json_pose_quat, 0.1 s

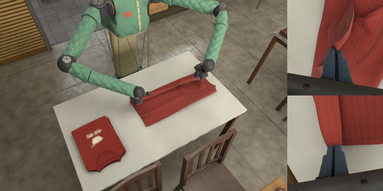R 691 -262 67, -39 -1 -92, 92 3 -39, 2. L 758 242 151, -40 -1 -92, 92 3 -40, 3. Base. Camera 1572 -616 1430, -53 26 -81, 46 89 -1
{"right": {"position": [0.691, -0.262, 0.067], "rotation": [0.141, -0.683, -0.703, 0.142], "gripper": 0.002}, "left": {"position": [0.758, 0.242, 0.151], "rotation": [0.142, -0.683, -0.702, 0.146], "gripper": 0.003}, "base": [0.000, 0.000, 0.000]}

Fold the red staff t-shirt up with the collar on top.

{"right": {"position": [0.703, -0.261, 0.056], "rotation": [0.156, -0.679, -0.699, 0.158], "gripper": 0.000}, "left": {"position": [0.791, 0.243, 0.121], "rotation": [0.156, -0.680, -0.700, 0.156], "gripper": 0.000}}
